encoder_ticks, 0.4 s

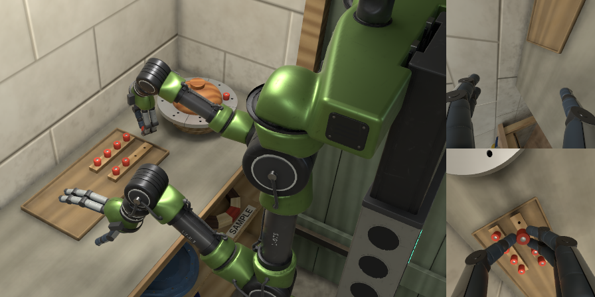R joints -15 26 90 -24 -84 -145, 653 -118 105, 0 0 -100, -91 42 0, 14, tips 0 -14 146, 12 17 147, -12 16 147. L joints 11 -8 138 0 -108 0, 510 307 179, 87 18 -46, -45 -9 -89, 126, tips 0 75 145, 12 -74 147, -12 -74 147. Torso joints 547. Base. Camera -177 935 1180, 35 -67 -65, -86 -50 4
1883,2346,3077,1773,1094,397,14,0,-14,146,12,17,147,-12,16,147,2174,1956,3623,2045,823,2051,126,0,75,145,12,-74,147,-12,-74,147,547,0,0,2048

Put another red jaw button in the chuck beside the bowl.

2006,2324,3194,1845,1042,262,1,0,-9,144,12,12,145,-12,12,145,2174,1956,3623,2045,823,2052,126,0,75,145,12,-74,147,-12,-74,147,547,0,0,2048
